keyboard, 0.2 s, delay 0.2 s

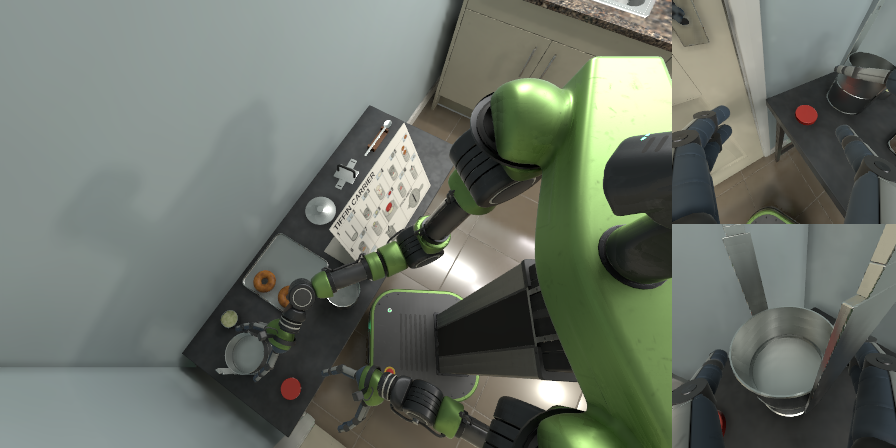R -288 1044 41, -82 46 -35, -39 1 92, 126, tips 0 -73 145, 12 72 147, -12 72 147. L -44 1008 -75, -79 53 -31, -36 0 93, 117, tips 0 68 146, 12 -66 147, -12 -66 147. Base. Camera 1937, -4 92 38, 100 4 0

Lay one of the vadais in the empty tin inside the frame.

R> d26 r27 w13 L> a8 f4 w15 i1 e1 l3 x20 thumb 0 3 0 index 0 -3 0 middle 0 -3 1
